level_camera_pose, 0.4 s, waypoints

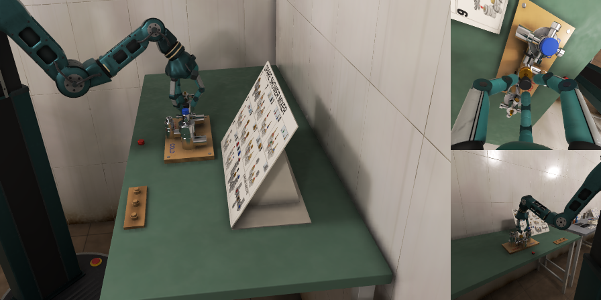R -152 561 1273, 0 100 1, -100 0 2, 32, tips 0 -24 153, 21 12 152, -21 12 152. Base. Camera 1544, -2 50 87, 100 5 0
R462640568500600501400500502032t500500500i500500500m500500500 B500500500

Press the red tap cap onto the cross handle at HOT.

R453635567500600501400500506034t500499500i501500500m499500500
